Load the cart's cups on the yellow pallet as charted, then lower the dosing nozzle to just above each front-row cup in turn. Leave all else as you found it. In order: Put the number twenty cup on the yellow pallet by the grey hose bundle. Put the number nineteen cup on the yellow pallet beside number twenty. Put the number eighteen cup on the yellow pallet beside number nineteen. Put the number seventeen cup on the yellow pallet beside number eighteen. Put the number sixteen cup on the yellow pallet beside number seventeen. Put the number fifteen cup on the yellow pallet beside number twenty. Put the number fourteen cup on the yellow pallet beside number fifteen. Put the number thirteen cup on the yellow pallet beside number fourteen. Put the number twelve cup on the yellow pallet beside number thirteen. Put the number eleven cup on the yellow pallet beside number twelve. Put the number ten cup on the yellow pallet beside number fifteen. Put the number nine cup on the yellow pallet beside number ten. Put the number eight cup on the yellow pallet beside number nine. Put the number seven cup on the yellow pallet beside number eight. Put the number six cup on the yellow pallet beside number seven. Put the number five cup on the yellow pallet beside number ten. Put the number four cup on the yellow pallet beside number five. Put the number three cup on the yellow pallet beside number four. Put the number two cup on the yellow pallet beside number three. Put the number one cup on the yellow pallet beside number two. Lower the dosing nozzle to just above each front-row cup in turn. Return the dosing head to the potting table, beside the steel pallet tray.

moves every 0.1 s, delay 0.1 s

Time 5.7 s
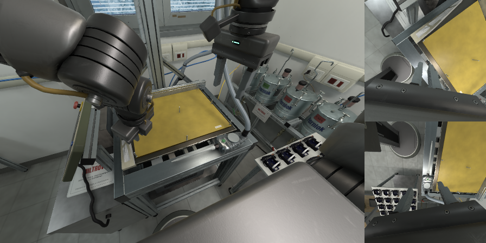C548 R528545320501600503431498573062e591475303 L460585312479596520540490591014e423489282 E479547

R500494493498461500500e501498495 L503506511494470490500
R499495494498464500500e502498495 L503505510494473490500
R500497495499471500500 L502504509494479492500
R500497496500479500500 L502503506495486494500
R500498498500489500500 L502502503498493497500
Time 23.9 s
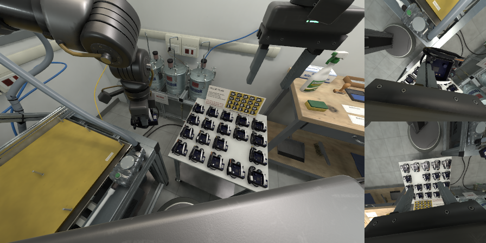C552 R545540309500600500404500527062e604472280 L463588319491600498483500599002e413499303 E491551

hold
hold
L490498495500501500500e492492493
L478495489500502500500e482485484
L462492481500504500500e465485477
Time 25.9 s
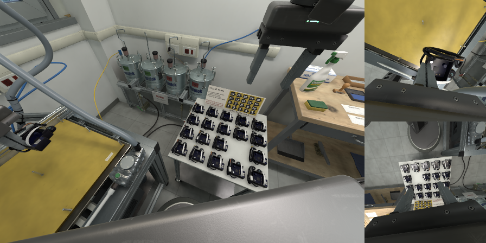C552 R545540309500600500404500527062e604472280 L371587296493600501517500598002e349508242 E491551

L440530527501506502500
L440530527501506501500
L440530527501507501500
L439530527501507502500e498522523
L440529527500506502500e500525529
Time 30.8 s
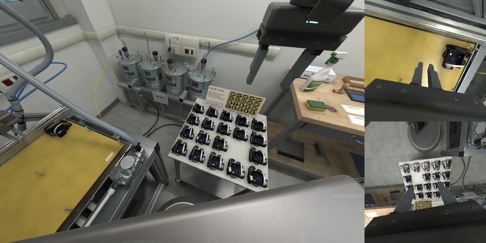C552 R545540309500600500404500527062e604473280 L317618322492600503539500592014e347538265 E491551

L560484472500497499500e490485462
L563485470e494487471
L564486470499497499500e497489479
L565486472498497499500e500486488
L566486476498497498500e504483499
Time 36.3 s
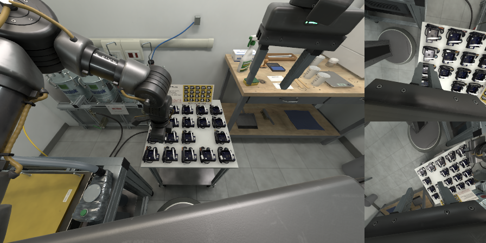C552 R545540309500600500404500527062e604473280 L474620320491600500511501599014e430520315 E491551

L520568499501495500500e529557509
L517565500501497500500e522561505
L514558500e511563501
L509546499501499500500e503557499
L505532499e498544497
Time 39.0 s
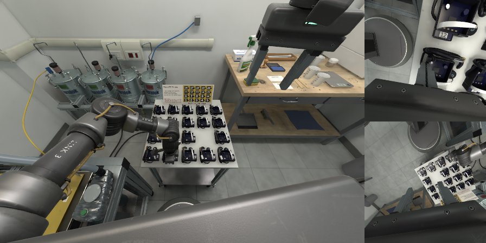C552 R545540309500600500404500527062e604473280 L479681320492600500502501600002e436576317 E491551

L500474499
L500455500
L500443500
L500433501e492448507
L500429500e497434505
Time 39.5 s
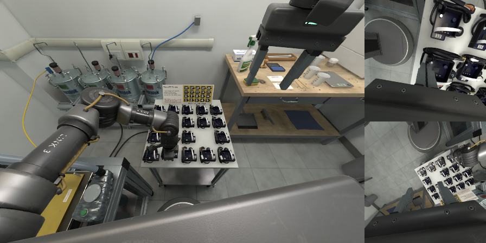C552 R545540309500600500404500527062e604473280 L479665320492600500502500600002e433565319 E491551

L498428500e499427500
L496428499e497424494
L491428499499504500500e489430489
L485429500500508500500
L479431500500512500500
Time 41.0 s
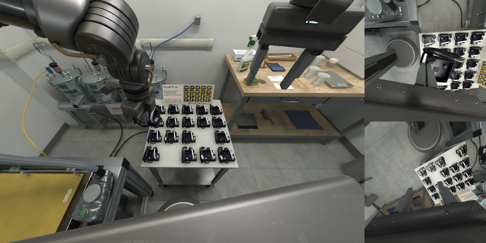C552 R545540309500600500404500527062e604473280 L463588320492600503530500595002e414496301 E491551

B500500503
B500500513
B500500527
L498500500 B500500540
R497500500 B500500551
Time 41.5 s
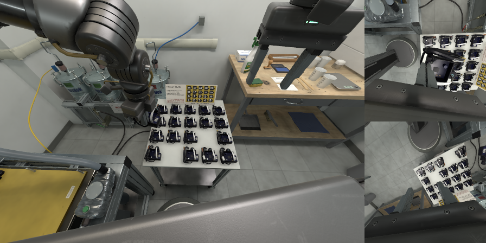C552 R545540309500600500404500527062e603473280 L463588320491600503530500595002e413496301 E490551

B500500560
L498500499 B500500568
R499499500 B500500572
B500500574
B500500571
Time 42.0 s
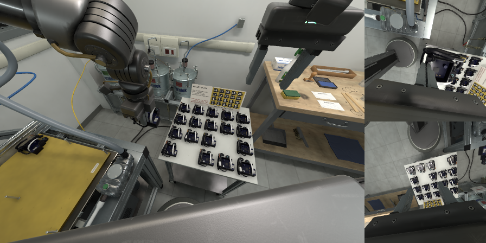C552 R545540309500600500404500527062e603473280 L463588320492600503530500595002e413496301 E491551

B500500568
B500500560
B500500551
B500500540
R502500499 L502499500 B500500528
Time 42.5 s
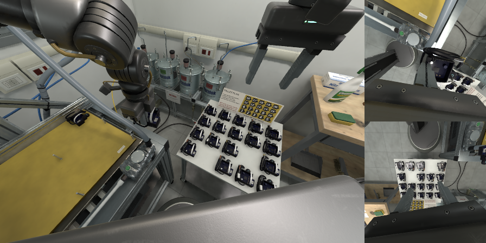C552 R545540309501600500404501527062e604472280 L463588320492600503530500595002e413496301 E491551

B500500514
R502500499 L502499500
L502500500
hold
R500500500
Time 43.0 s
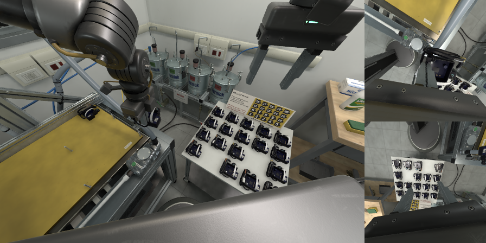C552 R545540309500600500404500528062e604473280 L463588320492600503530500595002e413496301 E491551

hold
hold
hold
hold
L490497494500501500500
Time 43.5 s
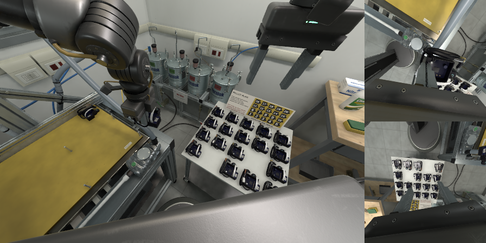C552 R545540309500600500404500527062e604473280 L463588320492600503530500595002e414496301 E491551

L477494488
L460490479500502500500
L447488473500503500500
L438488472500504500500e441493463
L433491475500504500500e439496456
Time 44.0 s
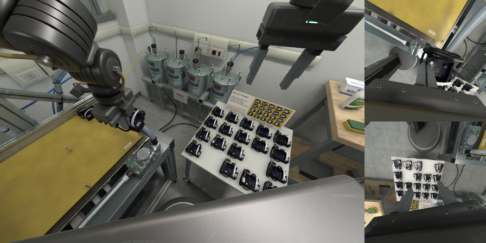C552 R545540309500600500404500527062e604473280 L446584311492600504533499594002e399494294 E491551

L431497485499504501500e444498454
L430503497499505501500e449507458
L431510511500505501500e454518468
L433516521500504500500e460526478
L434520527500504501500e468528486
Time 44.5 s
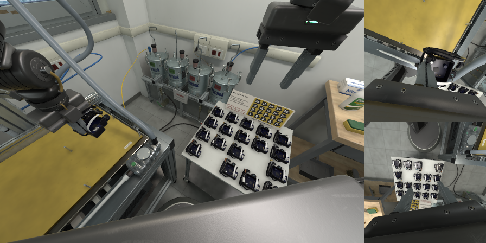C552 R545540309500600500404500527062e604473280 L412585309493600504541500591002e371496274 E490551

L435522530500504501500e475527491
L436522531501504501500e481525494
L437522532501503501500e485523497
L436522532501503501500e490521502
L436522532501504501500e493522507
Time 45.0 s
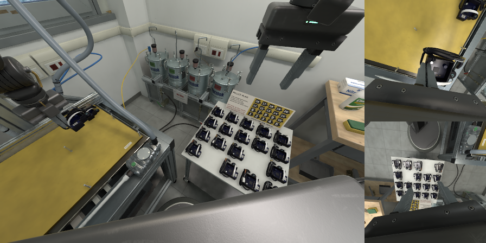C552 R545540309500600500404500527062e604473280 L380596324493600503547500588002e358510270 E491551

L436522532501504502500
L436523531501504502500
L436522532501504501500
L437522531501503501500e510528530
L442524530501503501500e514534534
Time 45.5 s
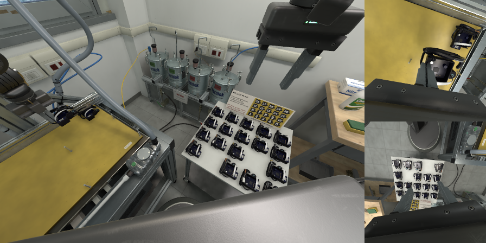C552 R545540309500600500404500527062e604473280 L349608340494600504553500585002e358520277 E491551

L448528526501503501500
L461537520501503502500e522544536
L474551514e521556530
L487557507e514556521
L495554503e510545511
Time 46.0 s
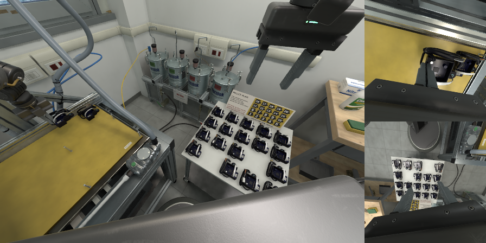C552 R545540309500600500404500527062e604473280 L329627350493600504556500583002e367541294 E491551

L498540501e506530505
L500526501e505520504
L500513501e503511502
hold
hold
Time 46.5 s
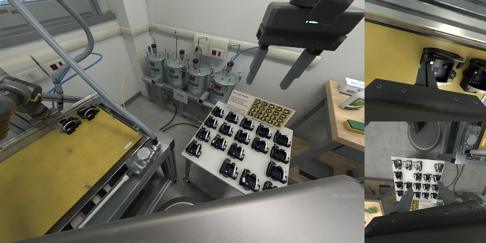C552 R545540309500600500404500527062e604473280 L328642350492600505556500583002e371556298 E491551

hold
L499500500
hold
hold
hold
hold
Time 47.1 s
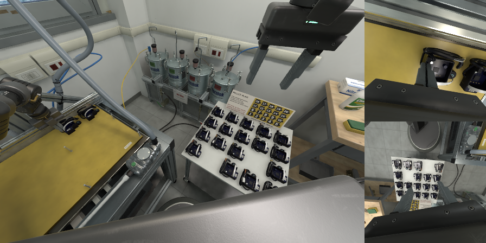C552 R545540309500600500404500527062e604473280 L328642350493600505556500583002e371556297 E491551

L500501501500500500514
L500501501500500500512
hold
hold
L501494499
L500485499
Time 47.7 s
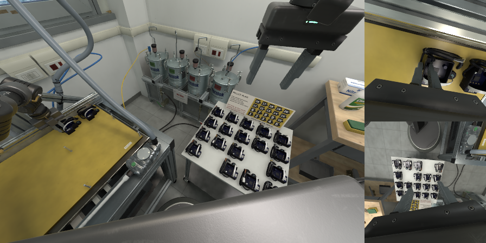C552 R545540309500600500404500527062e604473280 L328642350493600505556500583014e371557298 E491551

L500468500
L501451500
L508443496500498499500
L520447490499496499500
L535460483499494500500
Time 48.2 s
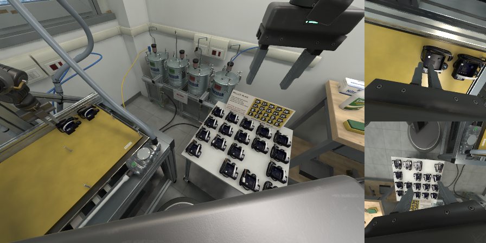C552 R545540309500600500404500528062e604473280 L329625350493600505555500583014e368544295 E491551

L548475478500492500500
L557484474500490500500e476479463
L563487472500488500500e486476472
L567489470499488499500e496471482
L568490469499488499500e500477489
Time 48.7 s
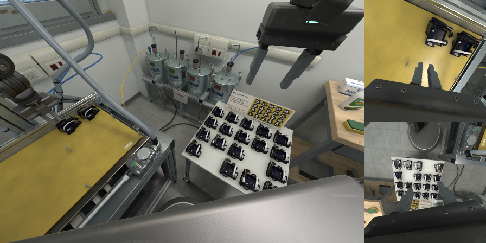C552 R545540309501600500404501528062e604473280 L353611340491599505542500591014e356529278 E491551

L569490469499488498500e506476496
L568490472499487498500e512476504
L569489475499487499500
L570488481499488499500e526477520
L572486486499488499500e535473526
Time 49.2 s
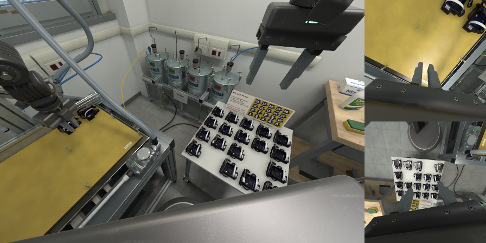C552 R545540309501600500404501527062e604473280 L386605325491600503522499597014e359517277 E491551

L573485491499488499500e541475530
L573485495499488499500e545480532
L573485497499487499500e549482532
L573485498499487499500e553483530
L573485499499488499500e555485527
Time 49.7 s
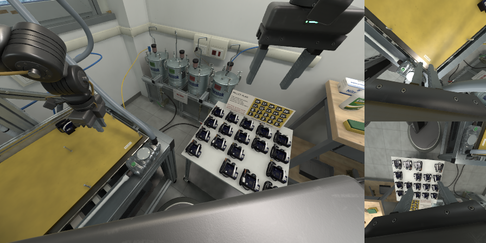C552 R545540309500600500404500527062e604473280 L422598321490600501501499600014e380505291 E490551

L572485499499488499500e557487523
L568485499499489499500
L560487499499490499500
L544490499499493499500
L528494500500496499500
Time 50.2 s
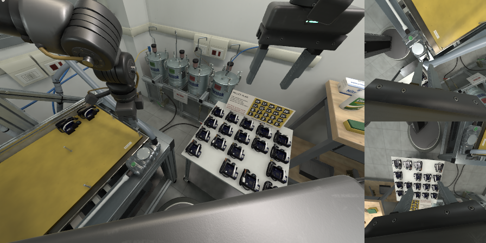C552 R545540309500600500404500527062e603473280 L455590320491600498482500598014e407498301 E491551

L512498500500498499500
L503500500
hold
hold
hold
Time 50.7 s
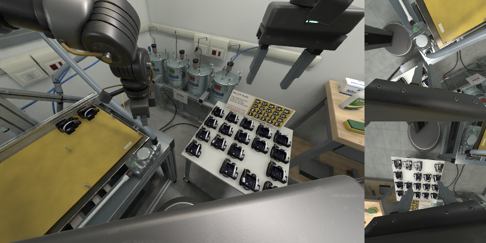C552 R545540309500600500404500527062e604473280 L463588320492600498477500597014e413498303 E491551

B500500498
B500500492
B500500485
B500500479
B500500472
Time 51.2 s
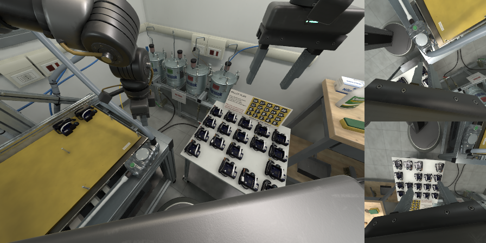C552 R545540309500600500404501527062e604473280 L463589320492600498478500597014e414498303 E491551

B500500466
R501500499 L501499500 B500500460
B500500455
B500500449
B500500445
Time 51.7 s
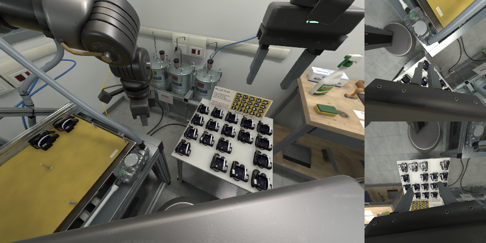C552 R545540309500600500404500528062e604473280 L463588320492600498478500597014e413498303 E491551

R501500500 L501500500 B500500439
B500500435
B500500431
B500500428
B500500424
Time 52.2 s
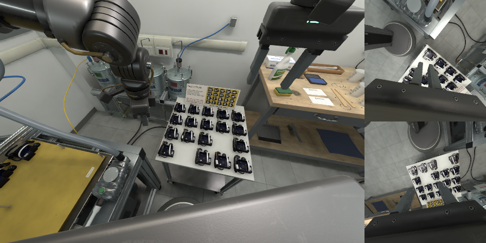C552 R545540309500600500404500527062e604473280 L463588320492600498478500597014e414498303 E491551

B500500422
B500500420
R501500499 B500500418
B500500416
B500500415
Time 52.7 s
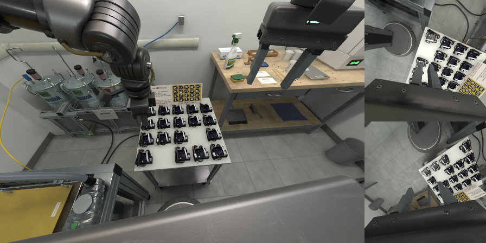C552 R545540309500600500404500527062e604473280 L463588320492600498478500597014e414498303 E491551

L501500499 B500500417
B500500418
R499499499 B500500419
B500500419
B500500421
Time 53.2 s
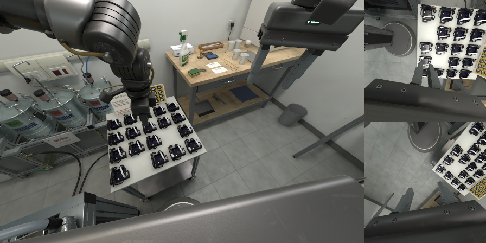C552 R546540309500600500404500527062e604473280 L463588320492600498478500597014e414498303 E491551

B500500423
B500500426
B500500431
B500500434
B500500439
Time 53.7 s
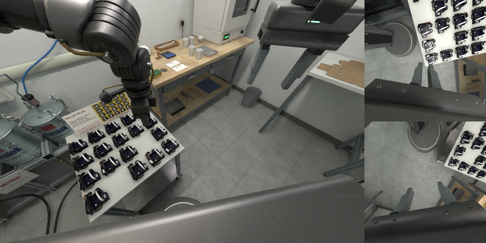C552 R545540309500600500404500527062e604473280 L463588320492600498478500597014e413498303 E490551

R499500500 B500500443
L499500500 B500500448
B500500453
B500500459
L499500499 B500500465
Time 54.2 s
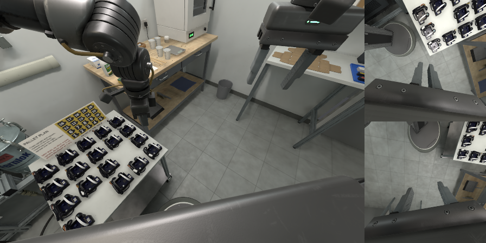C552 R545540309500600500404500527062e604473280 L463588320492600498478500597014e413498303 E490551

B500500471
B500500477
R499500500 L499499500 B500500484
R498500500 B500500491
L498500500
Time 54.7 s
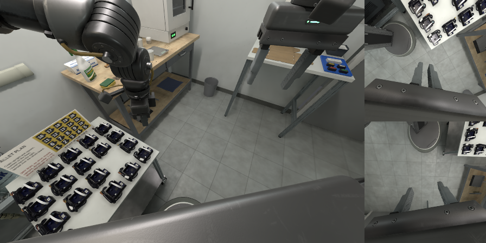C552 R545540309500600500404500528062e604473280 L463588320492600498478500597014e413498303 E490551

hold
hold
hold
hold
L489505501500498500500
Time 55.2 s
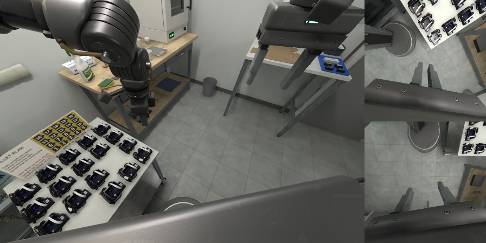C552 R545540309500600500404500527062e604473280 L463588320492600498478500597014e413498303 E491551

L476511502500496500500
L458518503500493500500
L445523504500491500500
L437527504500490500500e450520490
L435528505500489500500e450521486
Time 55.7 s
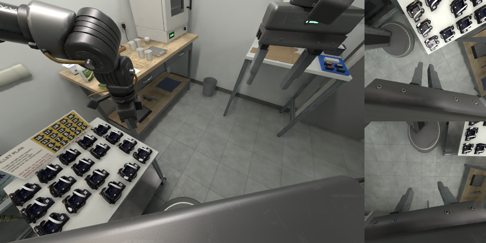C552 R545540309500600500404500527062e604473280 L448595322492600497469500595014e400504302 E490551

L434529505500488500500e452523484
L434529505501488501500e454524482
L434529505501489501500e457524480
L433529505500489500500e460524478
L433529505500489500500
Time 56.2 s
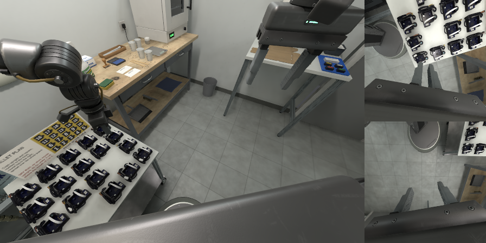C552 R545540309500600500404500527062e604473280 L415610324493600496451500587014e376515294 E490551

L433529505500489501500
L434529505501489501500
L434529506501488501500e478522483
L434529506501488501500e482520485
L434529506501489501500e484527488
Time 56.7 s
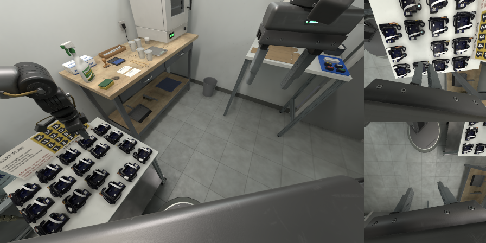C552 R545540309500600500404500527062e604473280 L382625327494600494435501576014e360528283 E490551

L434530506501488500500e488531493
L436532506500487500500e492535497
L440537506501487501500e498538503
L446544505501489501500e502542509
L457550505501491501500e510544515
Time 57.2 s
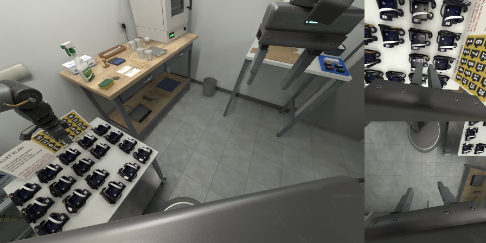C552 R545540309500600500404500527062e604473280 L349641330495600492420501560014e355544281 E491551

L467552504501493501500
L479543504501496501500
L488531503501497501500
L496515503
L500505502
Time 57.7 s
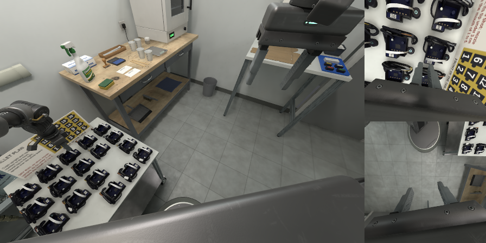C552 R545540309500600500404500527062e604473280 L333663331496600492414500551014e362563287 E491551

L501500502
hold
hold
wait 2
L501500501
hold
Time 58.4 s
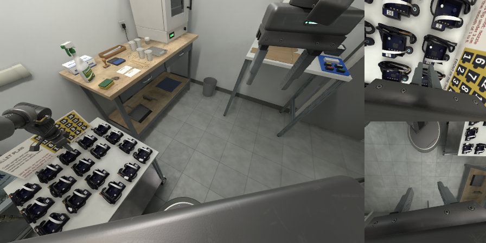C552 R545540309500600500404500527062e604473280 L333665331495600493414499550014e363565288 E491551

hold
hold
L496502491
L493506483500501499500
L492513480
